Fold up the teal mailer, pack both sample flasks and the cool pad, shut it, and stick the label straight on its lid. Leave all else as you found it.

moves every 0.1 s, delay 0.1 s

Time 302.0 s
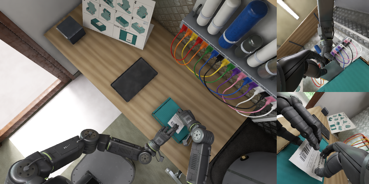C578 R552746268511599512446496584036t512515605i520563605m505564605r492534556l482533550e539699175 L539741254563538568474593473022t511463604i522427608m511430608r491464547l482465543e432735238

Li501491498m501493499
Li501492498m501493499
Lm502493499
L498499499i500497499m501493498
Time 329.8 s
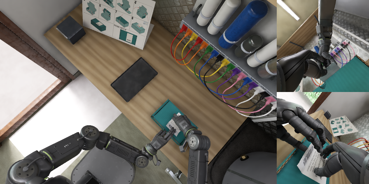C578 R547746262510599513443495582037t514515605i520564605m505564605r492534556l482533550e542701166 L536743249565538566474593473027t511464603i518424606m504424605r491464547l482465543e432733242

hold
Rt501497500 L497499499
Rt501497501 L496499497
Rt500499500i500499500 L494500495
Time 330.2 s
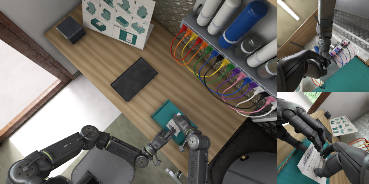C578 R547746262510599513443495582037t514514604i520564605m505564605r492534556l482533550e542701166 L536743249565538566474593473028t511464603i518424605m504424605r491464547l482465543e432733242

Rt499508499i500496499m500496499r500500498l500500499 L492500493e493506495
Rt500516497i500492499m500493498l501500498 L489500490e489511492
Rt500517497i500492499m500492499r500500497 L484498488e482516489
Rt499496501i500504501m500503501r500500501l500500501 L469489490e467523491
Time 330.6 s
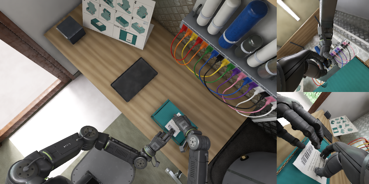C578 R547746261510599512443495582028t513519604i520560605m505560604r492534554l482533549e542701166 L534743247565538566474593473028t511464603i518424605m504424605r491464547l482465543e430734242

R498502499t499487502i500507501 L454479496e450527493
R494502494i500509501l500500501 L444472512e440524502
R489502488t500487502i500506501 L442471528
R485503483t501488501i500502500 L443471539
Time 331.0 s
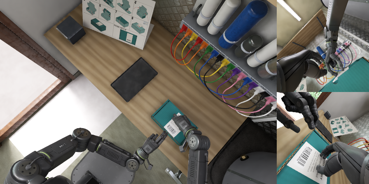C578 R546746261510599513443495582029t512521603i520564605m505563605r492534555l482533550e542701166 L523739245565539566473592472028t511464603i518424605m504424605r491464547l482465543e418742240

R483503480t503489501i500499500 L444472544
R482503480t504491501i500498500 L444473546
R482503481t506493501i500498500e505500480 L447474544e446483534
R483504483t507496501e504499483 L460480533
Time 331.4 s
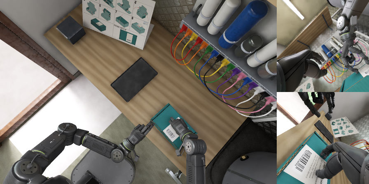C578 R542746257510599513443495582039t508512604i520565606m505563605r492534555l482533550e543701160 L506731258565538566473592473028t511464603i518424605m504424605r491464547l482465543e399742248

R485504485t508499501
R489504488t509501501
R494501491t510503501
R499486492t511503501
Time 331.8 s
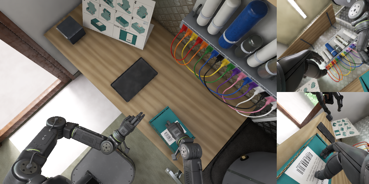C578 R538746252511599513443496582042t508509605i520564606m505563605r492534555l482533550e545700155 L496726266565538566473593473028t511464603i518424605m504424605r491464547l482465543e389738254

R504469490t511504500
R515462480t505504500
R526464469t496503499
R534472460t494502500
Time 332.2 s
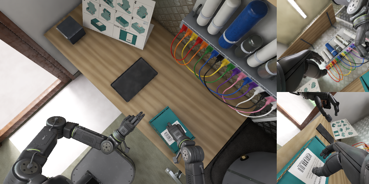C578 R539740249510599513443495582038t519513605i520564606m505563605r492534555l482533550e546698152 L496726266565538566474593473028t511464603i518424605m504424605r491464547l482465543e389738254

R539476455
R541479454t498500500 L499500500
R541479453
R540480454e501485467
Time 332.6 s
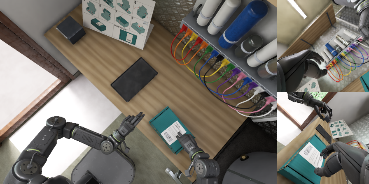C578 R550732237510599513443495582036t513515605i520564606m505563605r492534555l482533550e548694141 L496726266565538566474593473028t511464603i518424605m504424605r491464547l482465543e389738254

R538481456e500485471
R528485467
hold
hold
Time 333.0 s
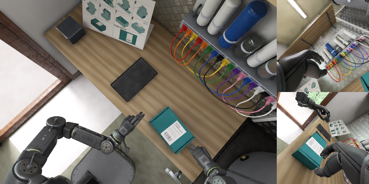C578 R562726223510599513443495582036t513515605i520564606m505563605r492534555l482533550e548689131 L496726266565538566474593473028t511464603i518424605m504424605r491464547l482465543e389738255

hold
hold
hold
R482505511500502500500
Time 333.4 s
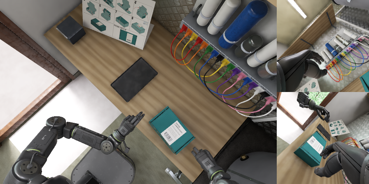C578 R564725221510599513443495582036t513515605i520564606m505563605r492534555l482533550e548689130 L496726266565538566474593473028t511464603i518424605m504424605r491464547l482465543e389738255

R466511522500503500500
R451517532500504500500
R445519536500504500500
R443519537501505500500
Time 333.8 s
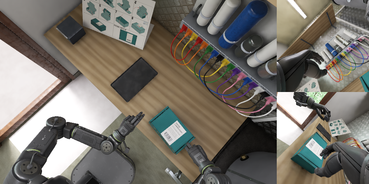C578 R555729228510599512445495584036t513515605i520564606m505563605r492534555l482533550e548690132 L496726266565538566474593473028t511464603i518424605m504424605r491464547l482465543e389738254

R444520537501505500500
R449525533501505500500e498514529
R457531528e497514526
R471532519e496514519
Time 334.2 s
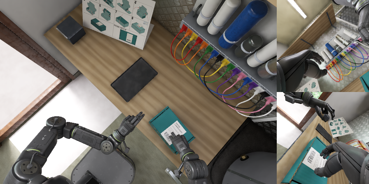C578 R538736239511599512450495586036t513515605i520564606m505563605r492534555l482533550e547695140 L496726266565538566474593473028t511464603i518424605m504424605r491464547l482465543e389738254

R483529510
R492524503
R497518500
R499511499
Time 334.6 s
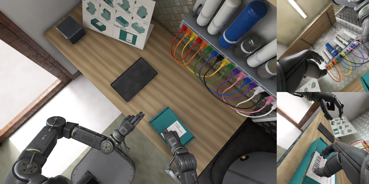C578 R533745243511599512451495587036t513515605i520564606m505563605r492534555l482533550e546699144 L496726266565538566474593473028t511464603i518424605m504424605r491464547l482465543e389738254

R499506499
hold
hold
R500503500
Rt501500500
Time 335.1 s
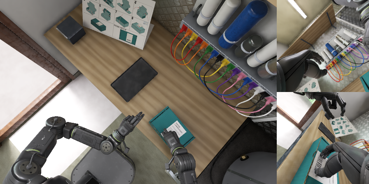C578 R533746242511599512451495587036t512515605i520564606m505563605r492534555l482533550e546700145 L496726266565538566474593473028t511464603i518424605m504424605r491464547l482465543e389738254

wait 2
R501482498t501494500i500505500m500506501 L494490507t501525501i502509500m502509500r501502507l500502507
R504463494t501487500i500511500m500512501 L488482514t501530501i502504500m502503500
R512451482t501482500i500516500m500516500 L488481514t501531500i502496500m501495500r500501506l500501505
R519452467t500483499i500517499m500517499 Lt500524499i501487500m500487499r500500502
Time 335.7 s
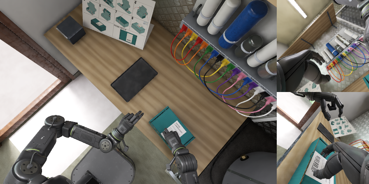C578 R534741242511599512451495587053t513506605i520572606m505572606r492534555l482533550e546698144 L494723269565538566474593473046t512487605i520429605m505428606r492466554l482467549e388737256

R526459455t500486498i500512499m500515499 Lt500520498i500485499m500484499r500500501l500500501
R531465448i500508499 Lm500489500
R534469446i500505499 Li500495499
R534470445 Li500498500
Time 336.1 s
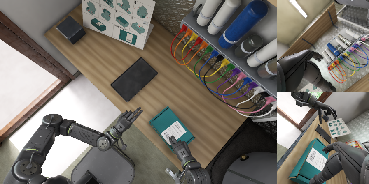C578 R542728229511599513451494587081t513490603i520588605m505589605r492534555l482533550e548692133 L493721270565538566474593473081t512510603i520412604m505411605r492466555l482467550e386736257

R534471444
R532472446
R523479460
R513487476
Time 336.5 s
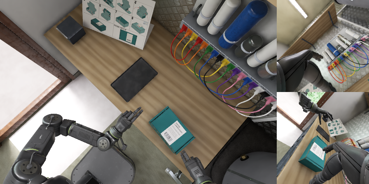C578 R552720212511599513451494587081t513489603i520589605m505589605r492534555l482533550e545685118 L493721270565538566474593473081t512511603i520411604m505411605r492466555l482467550e386736257

hold
R501498497
hold
hold
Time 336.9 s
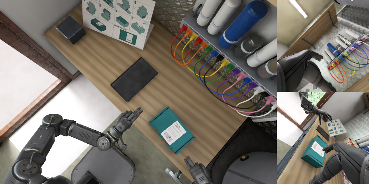C578 R554718209511599512451495587081t513489603i520589605m505589605r492534555l482533550e544683113 L493721270565538566474593473081t512511603i520411604m505411605r492466555l482467550e386736257

hold
hold
hold
hold
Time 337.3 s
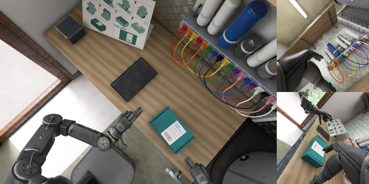C578 R554718208511599512451495587081t513489603i520589605m505589605r492534555l482533550e544683113 L493721270565538566474593473081t512511603i520411604m505411605r492466555l482467550e386736257

hold
hold
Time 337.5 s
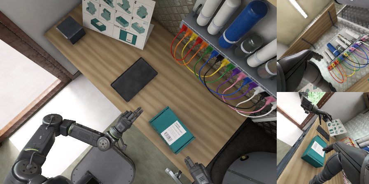C578 R554718208511599512451495587081t513489603i520589605m505589605r492534555l482533550e544683113 L493721270565538566474593473081t512511603i520411604m505411605r492466555l482467550e386736257

hold
hold
hold
hold
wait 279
done
